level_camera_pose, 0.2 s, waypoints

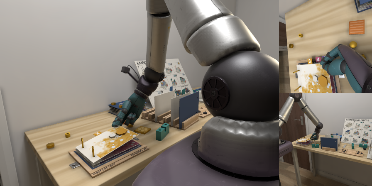R -89 243 605, -45 50 -74, -33 67 66, 0, tips 15 47 122, 23 51 125, 6 54 126, -10 43 56, -22 42 51. Base. Camera 298, -1 21 98, 100 3 0
R478561401455550426467567566000t500500500i500500500m500500500r500500500l500500500 B500500500

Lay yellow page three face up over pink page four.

R478563401457556429470566569000t502516493i497490496m500492495l501499500
